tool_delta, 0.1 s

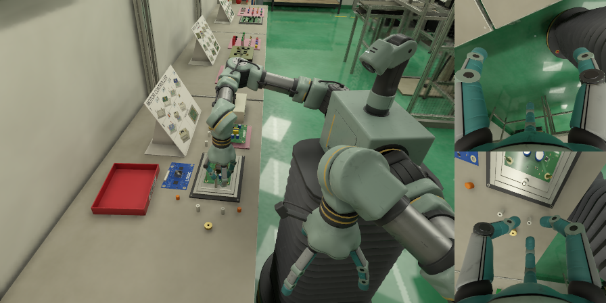R -11 692 749, 0 100 -1, 95 0 -32, 39, tips 0 -28 147, 23 13 146, -24 14 146. L 184 512 310, 0 100 0, -7 0 100, 142, tips 0 82 147, 71 -41 147, -71 -41 147. Base. Camera 823, 1 61 79, 100 -1 0

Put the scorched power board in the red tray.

R562474499500501513501t500501500i500500500m500500500 L500501500500500500500 B500500500
